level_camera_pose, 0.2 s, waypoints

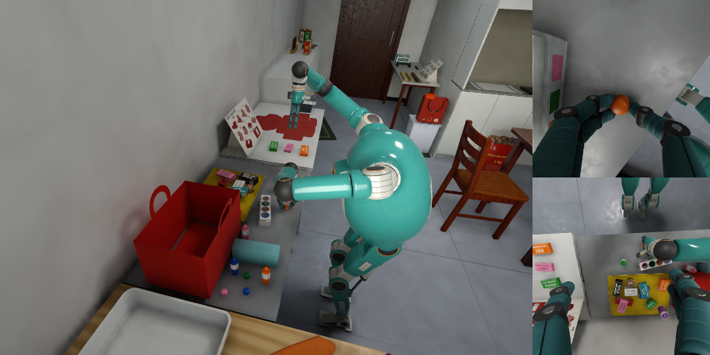R 157 537 1280, 0 100 0, -24 0 -97, 126, tips 0 -75 146, 12 74 147, -12 74 147. L 139 966 1139, 1 100 1, 98 -1 20, 17, tips 0 18 145, 12 -18 147, -12 -15 147. Base. Camera 986, 2 57 82, 100 -3 0
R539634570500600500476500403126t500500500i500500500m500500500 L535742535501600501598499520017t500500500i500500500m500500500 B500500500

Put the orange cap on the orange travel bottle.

L535741535501600501598499520002t500488495i500510497m500507497
